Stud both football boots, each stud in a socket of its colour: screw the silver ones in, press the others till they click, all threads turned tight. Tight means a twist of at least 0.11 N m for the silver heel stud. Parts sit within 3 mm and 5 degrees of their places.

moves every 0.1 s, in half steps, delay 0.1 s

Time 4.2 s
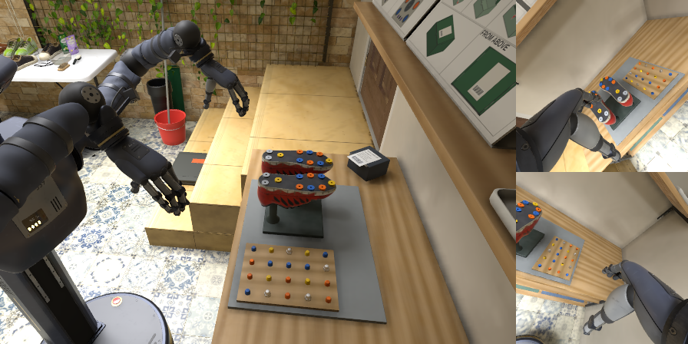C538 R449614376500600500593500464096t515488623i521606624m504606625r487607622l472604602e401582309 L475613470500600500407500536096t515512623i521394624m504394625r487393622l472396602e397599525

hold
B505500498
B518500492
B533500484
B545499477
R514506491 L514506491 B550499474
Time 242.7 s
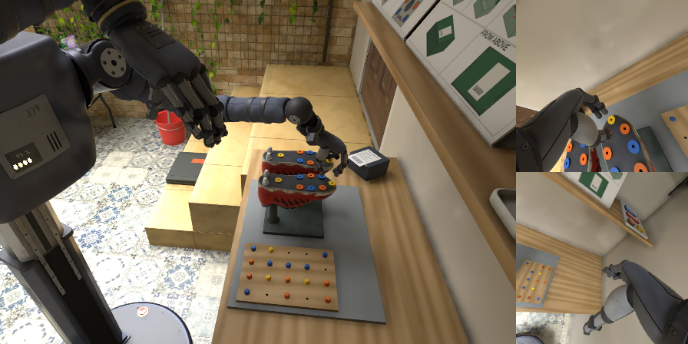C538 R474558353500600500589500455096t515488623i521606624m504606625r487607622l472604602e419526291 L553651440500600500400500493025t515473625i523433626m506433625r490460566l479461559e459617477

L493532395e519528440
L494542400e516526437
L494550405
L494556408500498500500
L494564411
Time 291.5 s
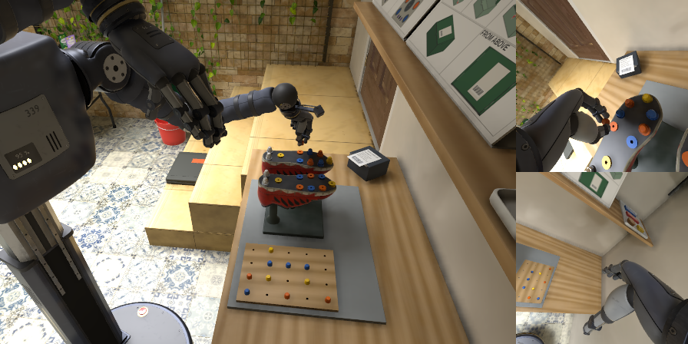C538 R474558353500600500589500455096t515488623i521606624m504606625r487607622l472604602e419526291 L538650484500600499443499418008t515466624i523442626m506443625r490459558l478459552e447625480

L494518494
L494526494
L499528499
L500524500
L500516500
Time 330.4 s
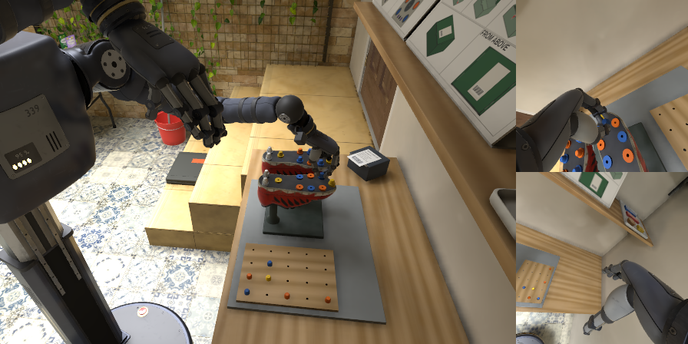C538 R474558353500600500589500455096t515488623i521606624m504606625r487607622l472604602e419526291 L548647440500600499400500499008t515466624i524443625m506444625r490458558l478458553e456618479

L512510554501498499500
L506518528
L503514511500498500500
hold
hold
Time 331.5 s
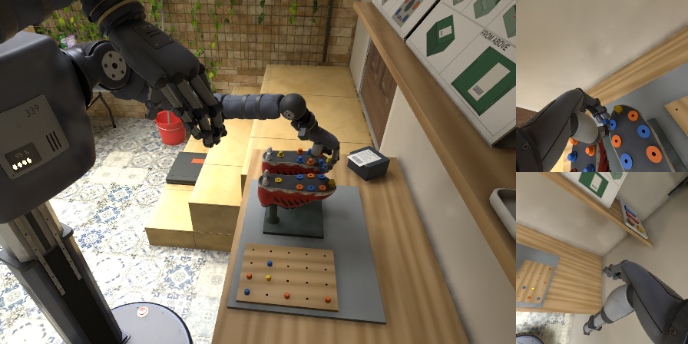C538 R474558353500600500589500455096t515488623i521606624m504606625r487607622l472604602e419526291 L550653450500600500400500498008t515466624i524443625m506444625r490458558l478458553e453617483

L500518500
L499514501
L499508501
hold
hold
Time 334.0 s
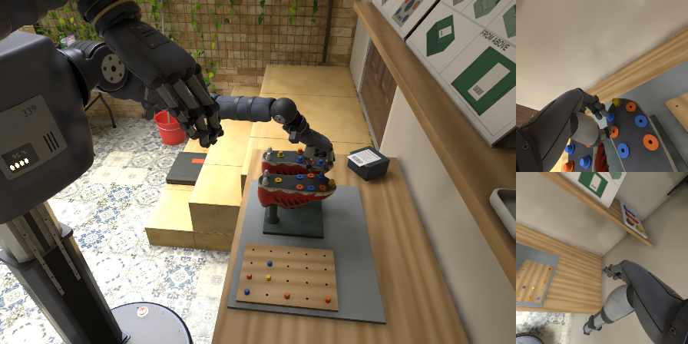C538 R473558352500600500589500455096t515488623i521606624m504606625r487607622l472604602e419526291 L547655452504600499400504497020t515471624i523438624m506436625r490460566l479461560e448618486

L494514500i501491503
L494490497i501491503
L500476486i501492502
L504468470500502503500i500498500
L502478443501504501500i500503499
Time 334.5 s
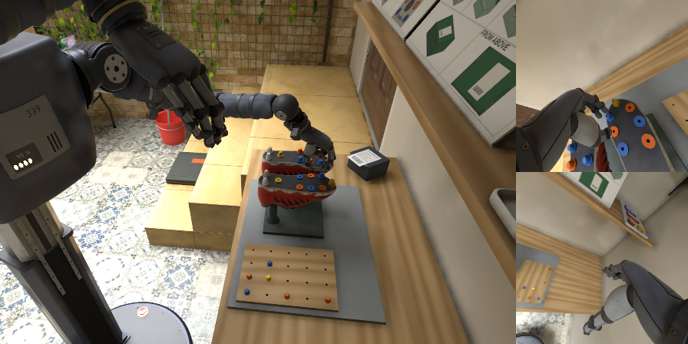C538 R474559353500600500589500455096t515488623i521606624m504606625r487607622l472604602e419526291 L546652450501600500400501498028t514473624i524428627m506433625r490460566l479461560e450617487

L499494418500506500500i500504499
L500510402500506500500i500503499
L504524398500506500500
L507534398500506500500
L505538399500508500500
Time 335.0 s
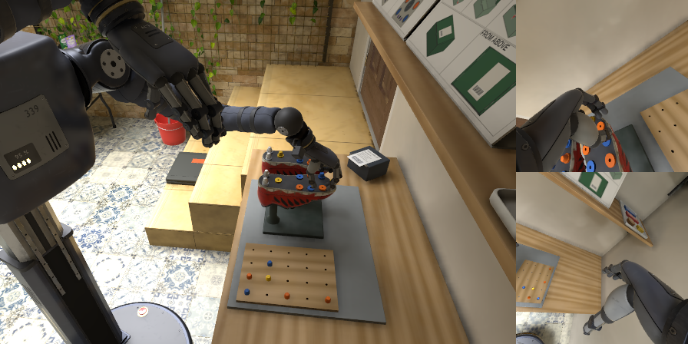C538 R474558353500600500589500455096t515488623i521606624m504606625r487607622l472604602e419526291 L546653427500600500400500503026t514473624i524433625m506433625r490460566l479461560e457621475

L503542402500508500500
L501546404499508499500
L501550404499506499500
L503554408500506500500
L506558411500508500500
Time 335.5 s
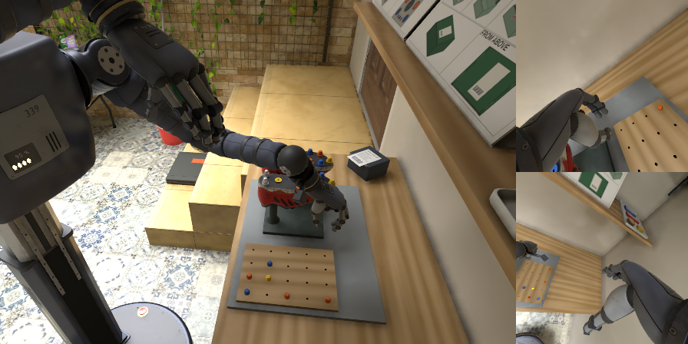C538 R474558353500600500589500455096t515488623i521606624m504606625r487607622l472604602e419526291 L547666400500600500400500510026t514473624i524433625m506433625r490460566l479461560e461629456

L503564414500508500500
L501568418499508499500
L502570424500506497500
L500572436500506497500
L501570450500506500500
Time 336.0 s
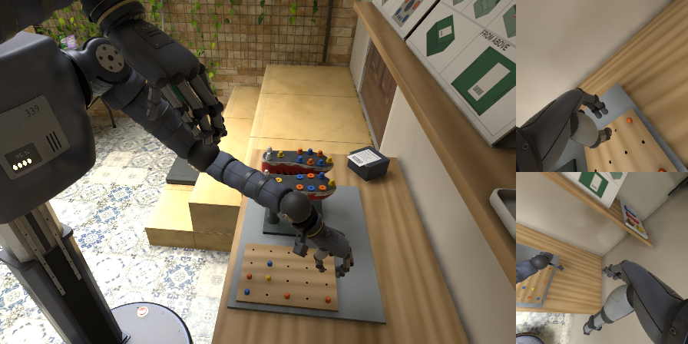C538 R474558353500600500589500455096t515488623i521606624m504606625r487607622l472604602e419526291 L547684377500600500401500517026t514473624i524433625m506433625r490460566l479461560e463632437

L502556472500504500500
L501540487499502499500
L500520497499502499500
hold
L500500503
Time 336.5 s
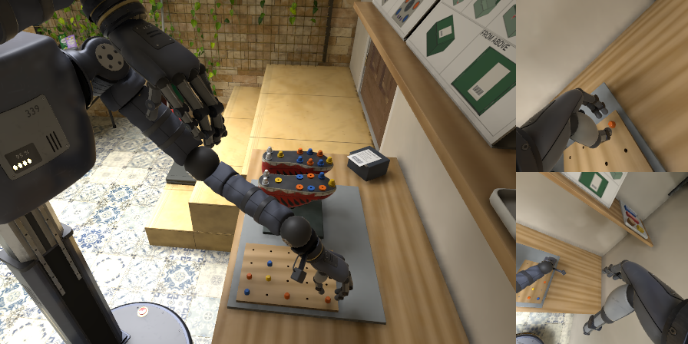C538 R474558353500600500589500455096t515488623i521606624m504606625r487607622l472604602e419526291 L548695372500600500402500520026t514473624i524433625m506433625r490460566l479461560e463632428

hold
L500500500
hold
L500502500
L500514500
L500528500499500501500t501498500i500503500m500503500
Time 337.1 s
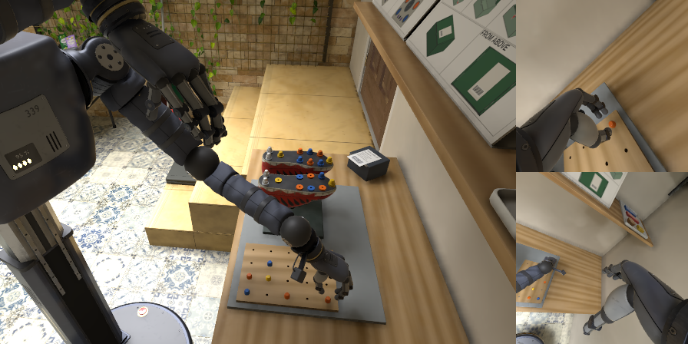C538 R474558353500600500589500455096t515488623i521606624m504606625r487607622l472604602e419526291 L548696372500600500402500520026t514473624i524433625m506433625r490460566l479461560e463632428

L500530500t501496500i499502500m500502500l500500499
L501526499t500498500i500503500m500502500l500499500
L500516500t500496500i500505500m500504500
L499506501t500496500m500504500
L499502501t500496500i500505500m500505500
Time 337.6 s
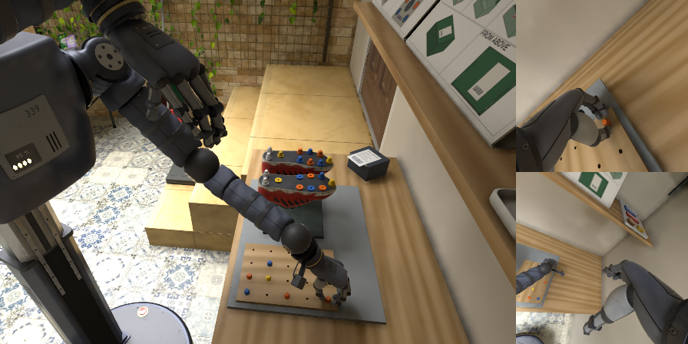C538 R474558352500600500589500455096t515488623i521606624m504606625r487607622l472604602e419526291 L548702372500600499402500520019t515470624i524437625m506436625r490460566l478461559e463632425

Lt500496500i500505500m500505500l500501500
Lt500496500i500505500m500505500
Lt500501500i500501500m500505500
Lt500499500i499502500m501500500
L500502500t500494498i499504499m500501499r500500499l501500499
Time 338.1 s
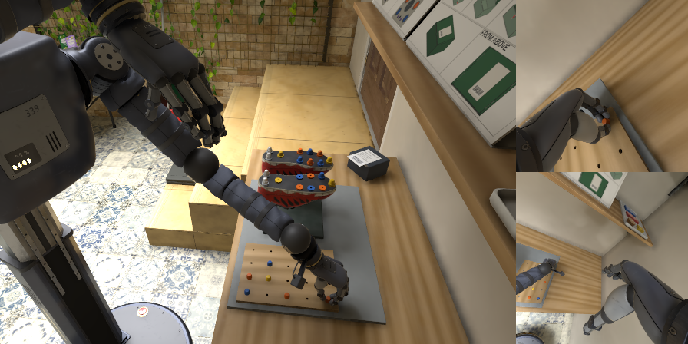C538 R474558353500600500589500455096t515488623i521606624m504606625r487607622l472604602e419526291 L548702372500600499402500520009t515467625i524442626m506443626r490460566l478461560e463632425

Lt501490497i499505498m500502498r500500497l501499497
hold
L500500500t501492498m500503499r500500497l501500497
L500494500r500500497l500500498
L500484503500498500500r500500497l500500498
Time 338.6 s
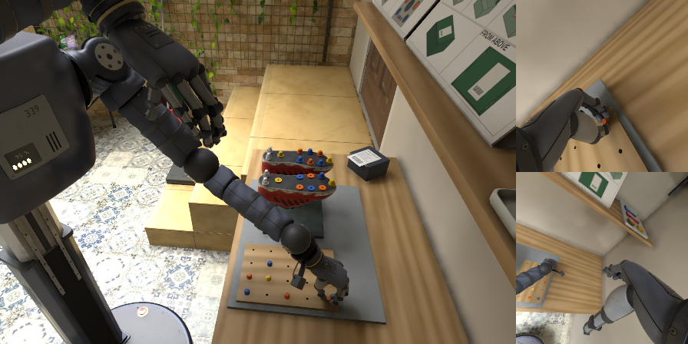C538 R474558353500600500589500455096t515488623i521606624m504606625r487607622l472604602e419526291 L548702372500600499402500520008t515465624i524443626m506443625r490460563l479461556e463632425

L500466508r500500497l500500498
L500452517500498500500e502500535
L501440534500496500500r500499498l500499498
L499434552500496500500
L500434569500496500500
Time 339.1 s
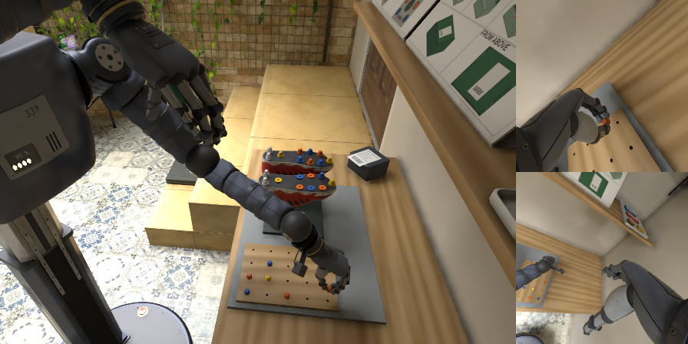C538 R474558352500600500589500455096t515488623i521606624m504606625r487607622l472604602e419526291 L548692376500600500402500518008t515465624i524443626m506443625r490460559l479460553e463632432

L501436579500496500500r499499499l500499499
L501440585501496501500
L500442586501496501500
L500440586499496501500
L500440586499496501500
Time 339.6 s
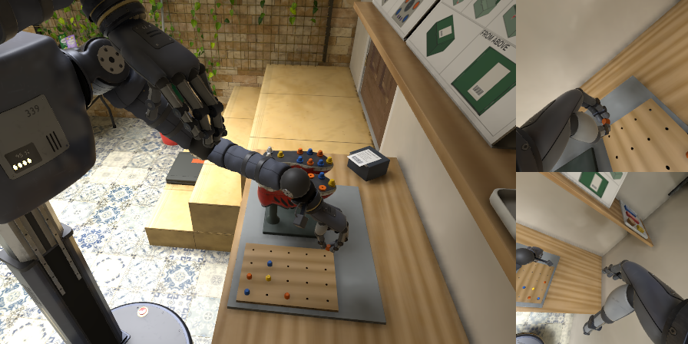C538 R474558353500600500589500455096t515488623i521606624m504606625r487607622l472604602e419526291 L548675397500600500401500514008t515465624i524443626m506443625r490458557l478459552e461630452

L500438586501496501500
L500438583500496500500
L501436582500496500500e495464565
L500438581501496501500
L501444576500496500500
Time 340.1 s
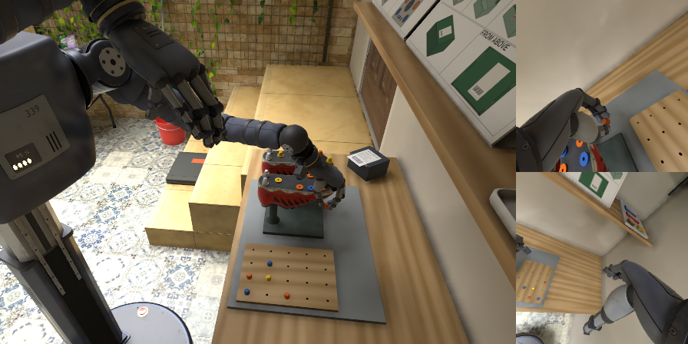C538 R474558353500600500589500455096t515488623i521606624m504606625r487607622l472604602e419526291 L549658421500600499401500510008t515465624i524443626m506443625r490458557l478459552e460623470

L500456566500496500500
L499478550
L501498531501498501500
L500506514
hold
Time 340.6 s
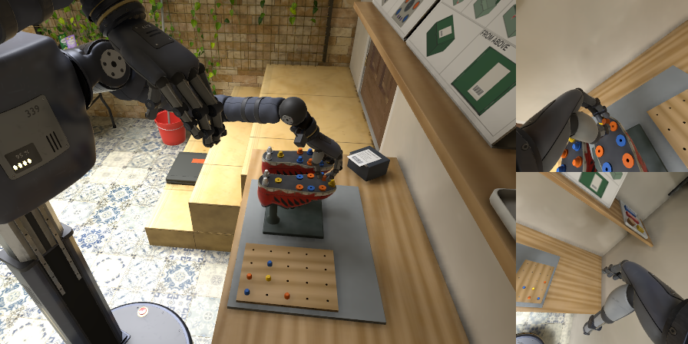C538 R474558353500600500589500455096t515488623i521606624m504606625r487607622l472604602e419526291 L549649436500600500400500507008t515465624i524443626m506443625r490458557l478459552e458616480

hold
hold
hold
L497516500
L497530500499500499500
L497530500
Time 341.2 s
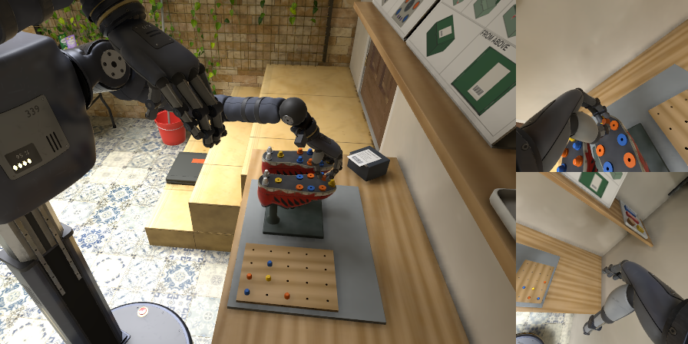C538 R474558353500600500589500455096t515488623i521606624m504606625r487607622l472604602e419526291 L549651437500600500400500507008t515465624i524443626m506443625r490458557l478459552e457617480

L500522500
L500518500
L499514499
L500508500
L500502500t502492498m499504498r500499500
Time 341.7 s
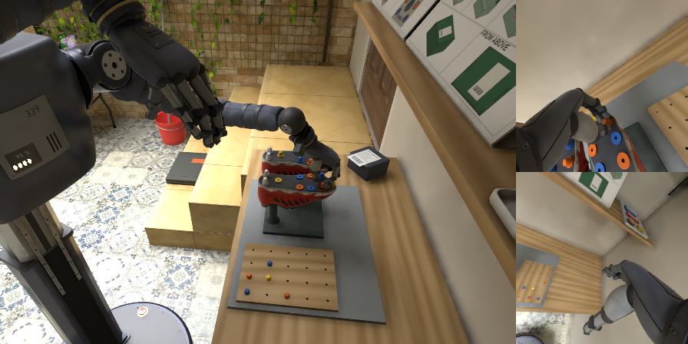C538 R474558353500600500589500455096t515488623i521606624m504606625r487607622l472604602e419526291 L549657437500600499400500507008t515465624i524443626m506443625r490458557l478459552e455619480

hold
hold
L500500500t501494498i499504499m500502499
L500498500t500498500i500501500m500501500
L500496500t500501500i500499500m500499500
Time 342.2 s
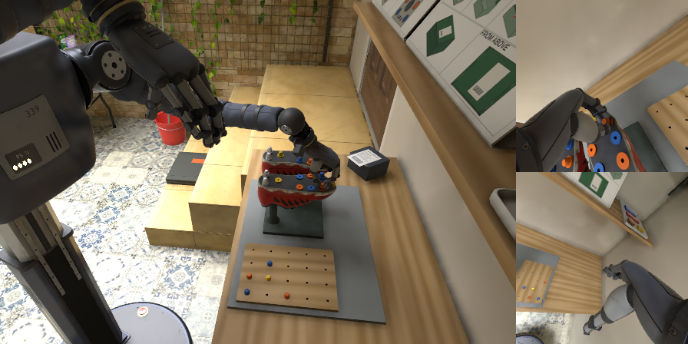C538 R474558353500600500589500455096t515488623i521606624m504606625r487607622l472604602e419526291 L549657437500600499400500507008t515465624i524442626m506444625r490458557l478459552e455619480

L500494500t500502500i500498500m500497500
L500488500t500503500i500497500m500496500
L499482501t500504500i500496500m500495500
L490482504i500495500m500495501r500500502l500500502
L482486507r500503504l500501503
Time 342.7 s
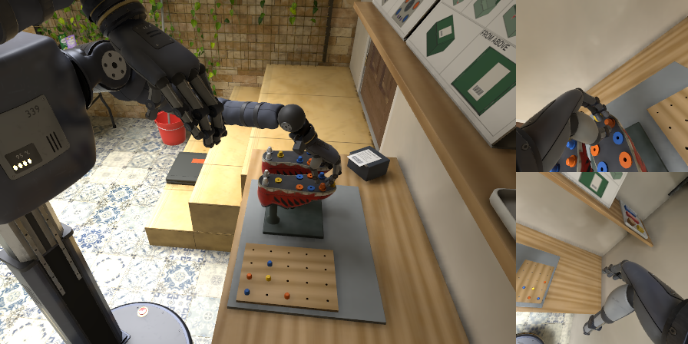C538 R474558353500600500589500455096t515488623i521606624m504606625r487607622l472604602e419526291 L548654437500600500400501507017t515470625i524438626m506438625r490458557l478459552e456618480

L480496509m501498500r500503504
L483504509r500502504l501503504
L490512504l501502503
L497520500r500500502l501501503
L500530500r500500502
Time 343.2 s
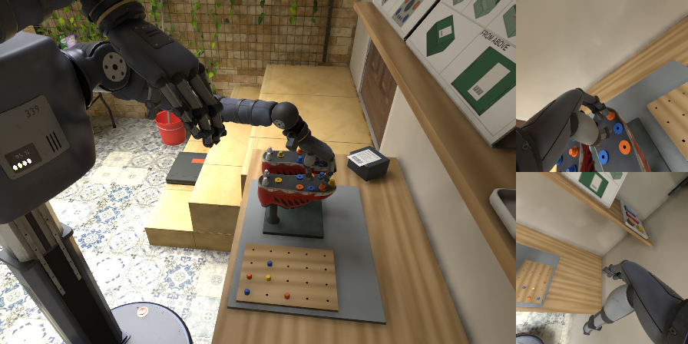C538 R474558353500600500589500455096t515488623i521606624m504606625r487607622l472604602e419526291 L545654439501600499400501507020t515471625i524436626m507436625r490461563l479462557e452617484

L497542500i500499500
L496542501i500498500r500499501l500499501
Li500497501r500499501
Li500496502
hold
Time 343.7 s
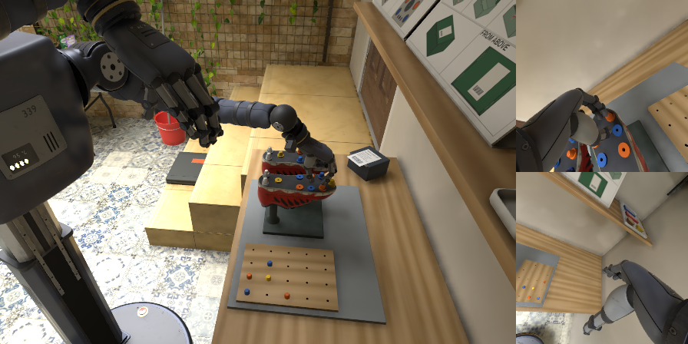C538 R473558352500600500589500455096t515488623i521606624m504606625r487607622l472604602e419526291 L545655439504600498400504507019t515471625i523438624m507436625r490460566l479461559e452618483

L494534503t500502500i501493503m500498500
L494512503i501492503
L493490502t500502500i501491503
L489480492
L478476476i500498500
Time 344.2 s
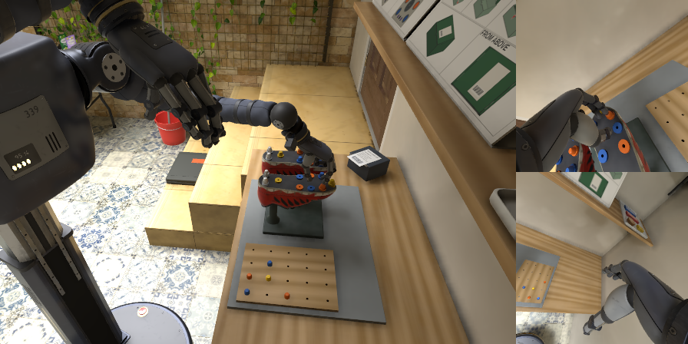C538 R474559353500600500589500455096t515488623i521606624m504606625r487607622l472604602e419526291 L544653439501600499400501507026t515473625i524430627m507434625r490460566l479461559e452618484

L458490457i500503499
L440508442501502501500i500504499
L432524432i500503499
L431538428500502500500
L431546428499504501500
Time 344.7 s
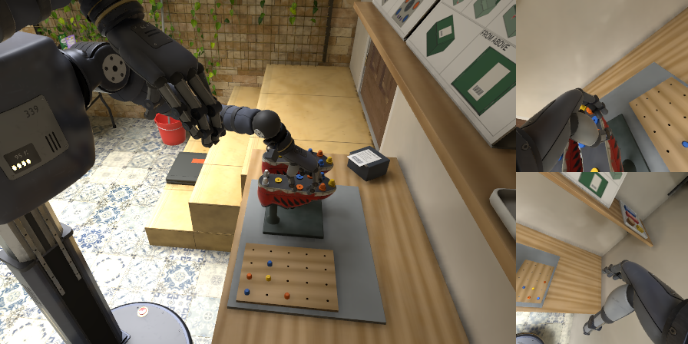C538 R473558353500600500589500455096t515488623i521606624m504606625r487607622l472604602e419526291 L530655425500600500400500508025t515473625i524433626m507434625r490460566l479461559e449621483

L429548429
L429548429500502500500
L429552429500504500500e471536469
L432556432e470534468
L435562435500502500500
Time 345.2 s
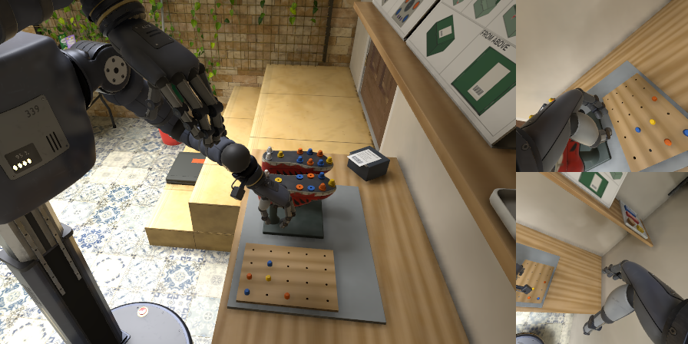C538 R474558353500600500589500455096t515488623i521606624m504606625r487607622l472604602e419526291 L511668406500600500401500511025t515473625i524433625m507434625r490460566l479461559e441632475

L440568439500502500500
L445574444500504500500
L455576454
L467572468
L483558483500502500500
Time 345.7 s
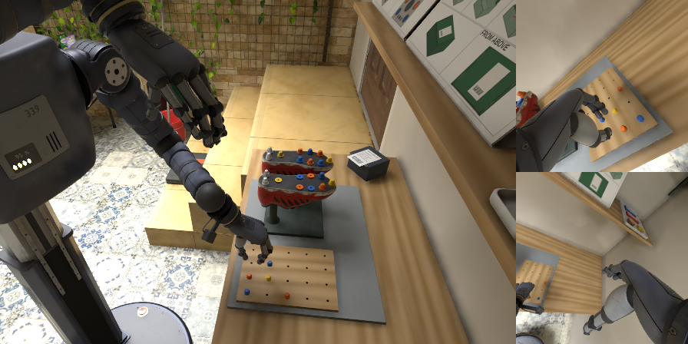C538 R474558353500600500589500455096t515488623i521606624m504606625r487607622l472604602e419526291 L496688391500600500401500513025t515473625i524433625m507434625r490460566l479461559e430641465

L493540493
L499520499
L500508500
hold
hold
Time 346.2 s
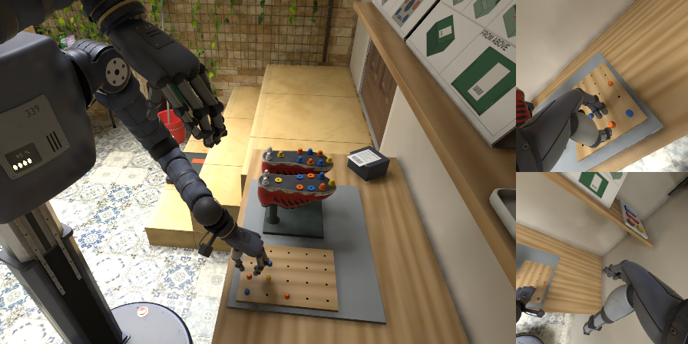C538 R474558353500600500589500455096t515488623i521606624m504606625r487607622l472604602e419526291 L494695390500600500401500514025t515473625i524433625m507434625r490460566l479461559e427643463

hold
L501514501499500501500
L503530503t500499500
L500532503t501495499i500502500m500502500r500500499e501500499
L499526501t500496500i500503500m500503500r500500501
L500516500t500496500i500505500m500505500
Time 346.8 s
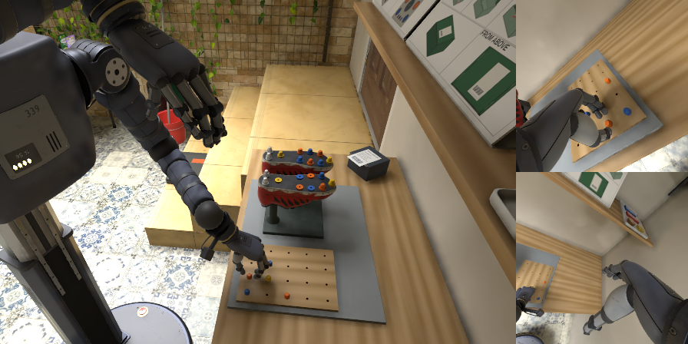C538 R474558353500600500589500455096t515488623i521606624m504606625r487607622l472604602e419526291 L495700390499600499401500514023t515472624i524434625m507434625r490460566l479461559e427643462

L500508500t500497500i500505500m500505500
Lt500496500i500505500m500505500
L500500500t500496500i500505500m500505500
Lt500496500i500505500m500505500r500500499
Lt500501500i500506500m500505500
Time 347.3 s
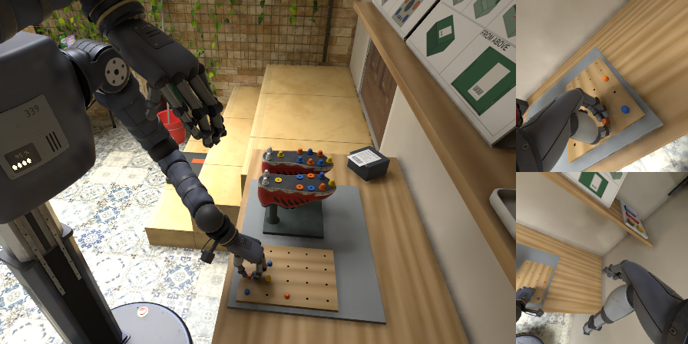C538 R474558353500600500589500455096t515488623i521606624m504606625r487607622l472604602e419526291 L495702390500600499401500514011t515467625i524441626m507441625r490460567l479461559e427643462

Lt500495498i499502499m500501499
Lt501490497i499502498m499502498r500500497l500500498
Ll501500497
Li499503499m500503499r500500497
L500498500i499504499r500500497l501499498
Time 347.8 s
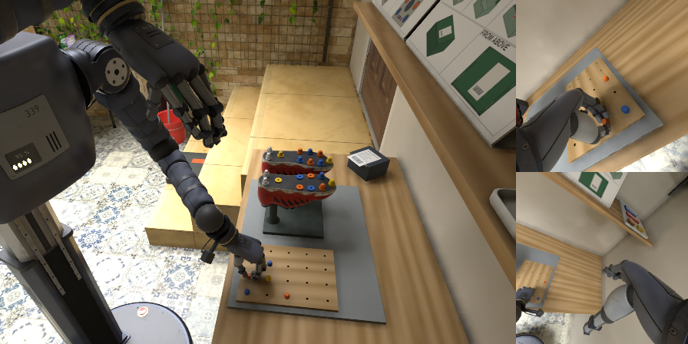C538 R474558353500600500589500455096t515488623i521606624m504606625r487607622l472604602e419526291 L495702390500600499401500514008t515466624i524442625m506443625r490460564l479461557e427643462

L500492500500496500500i499505499r500500497l500500498
L501484501500492500500
L506468506500486500500r500499497l500500498
L509452511500482500500
L516436521500476500500
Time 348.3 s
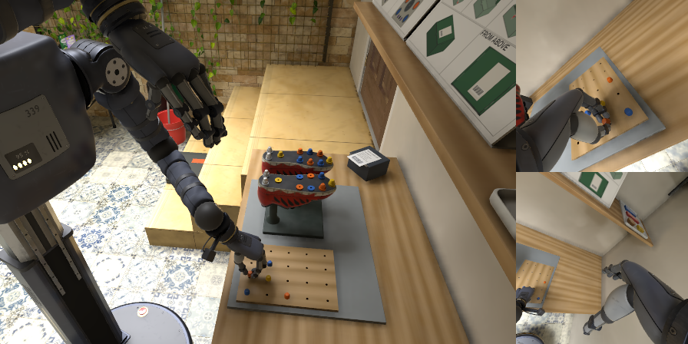C538 R474558353500600500589500455096t515488623i521606624m504606625r487607622l472604602e419526291 L495699391500600499400500508008t515465624i524442626m507443625r490460560l479460554e427644461

L525426532500472500500r500499499l500499499
L535420545500470500500e521496501
L541418556501468501500e530492504
L545420560501468501500
L548424563500470500500
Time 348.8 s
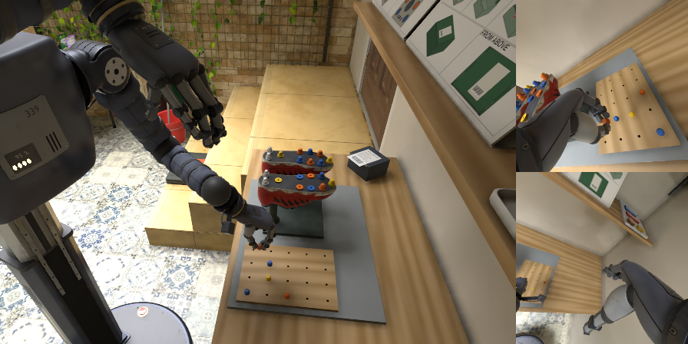C538 R474558353500600500589500455096t515488623i521606624m504606625r487607622l472604602e419526291 L503678401500600499402500481008t515465624i524442626m507443625r490458558l478459553e430643461

L551430568501470501500
L554432571503470500500
L555438573501470499500
L556442574500470500500e547478506
L559448577501470501500
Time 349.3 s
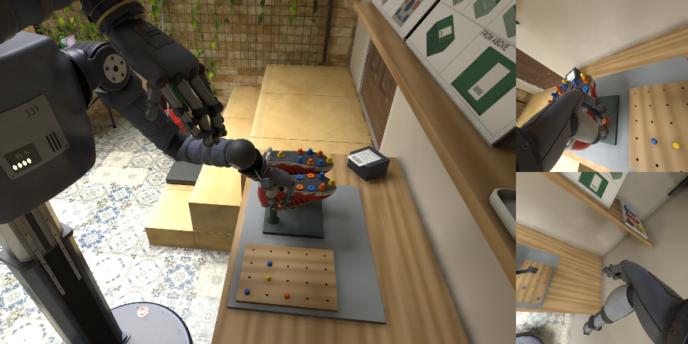C538 R474558353500600500589500455096t515488623i521606624m504606625r487607622l472604602e419526291 L517659419500600499411500454008t515465624i524442626m507443625r490458558l478459553e440640461

L561454581501470501500
L562462582500470500500
L562470582501470499500
L555482575501472499500
L546496564501474499500
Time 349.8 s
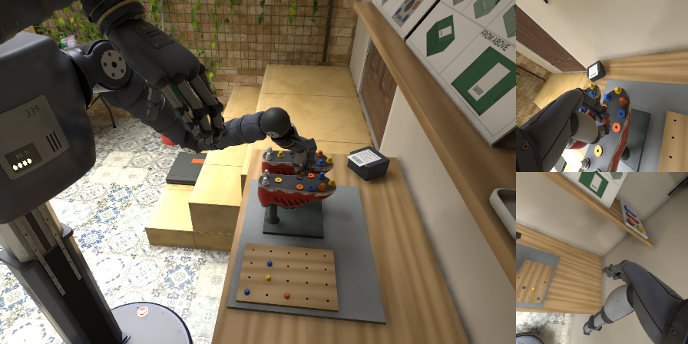C538 R474558353500600500589500455096t515488623i521606624m504606625r487607622l472604602e419526291 L534648441500600499428499431008t515465624i524442626m507443625r490458558l478459553e453633462

L533510543501480499500
L519516524500488500500e510492501
L506512508500494500500
hold
L499502499t500493498m499504498r500499499
